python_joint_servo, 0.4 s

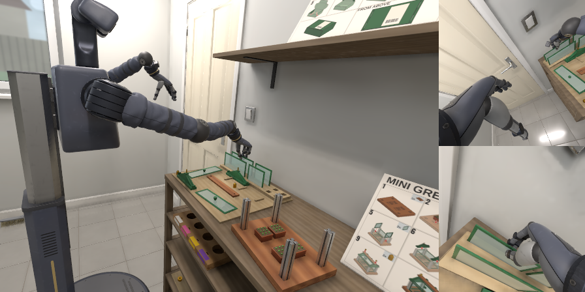R joints 69 1 -61 34 28 -55 43, 781 -70 96, 8 0 -100, 99 -9 8, 0, tips 15 40 124, 24 53 126, 6 54 125, -10 40 61, -21 40 55. L joints 103 67 -69 125 82 -94 56, 456 259 388, 0 0 -100, -100 0 0, 96, tips 15 12 123, 21 -106 124, 4 -106 125, -13 -107 122, -28 -104 102. Torso joints 774. Base. Camera -79 -930 484, 60 75 -26, 79 -61 8
right.servo_j([1.206, 0.011, -1.063, 0.601, 0.490, -0.952, 0.759])
right.gripper.move(0.000)
right.move_thumb(0.015, 0.040, 0.124)
right.move_index(0.024, 0.053, 0.126)
right.move_middle(0.006, 0.054, 0.125)
right.move_ring(-0.010, 0.040, 0.061)
right.move_little(-0.021, 0.040, 0.055)
left.servo_j([1.797, 1.163, -1.207, 2.179, 1.424, -1.644, 0.982])
left.gripper.move(0.096)
left.move_thumb(0.015, 0.012, 0.123)
left.move_index(0.021, -0.106, 0.124)
left.move_middle(0.004, -0.106, 0.125)
left.move_ring(-0.013, -0.107, 0.122)
left.move_little(-0.028, -0.104, 0.102)
torso.move(0.774)
base.move(0.000, 0.000, 0.000)

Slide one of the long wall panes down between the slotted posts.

right.servo_j([1.216, 0.022, -1.056, 0.632, 0.493, -0.982, 0.757])
right.move_thumb(0.017, 0.057, 0.118)
right.move_index(0.021, 0.043, 0.122)
right.move_middle(0.006, 0.047, 0.122)
right.move_ring(-0.010, 0.041, 0.057)
right.move_little(-0.021, 0.041, 0.053)
left.servo_j([1.797, 1.163, -1.207, 2.180, 1.424, -1.644, 0.982])
